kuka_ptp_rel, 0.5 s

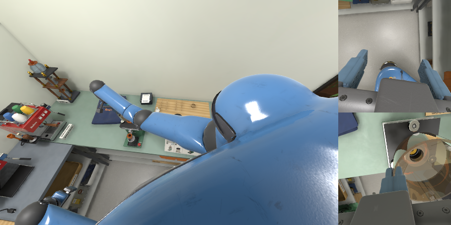R joints -18 51 52 -3 -108 56, 660 -43 1113, -6 -8 -99, -63 -77 10, 4. L joints 30 -11 129 0 -98 0, 376 386 1038, 29 18 -94, 50 -86 -1, 94. Torso joints 831. Base. Head -38 55. Camera 88 -44 1746, 45 -35 -82, -62 -79 0

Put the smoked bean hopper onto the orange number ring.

R: PTP_REL {A1 0.78, A2 -2.96, A3 5.66, A4 1.60, A5 -0.33, A6 -0.43}
R: GRIP(0.0)
L: PTP_REL {A1 0.03, A2 0.05, A3 -0.08, A4 0.02, A5 0.01, A6 -0.02}
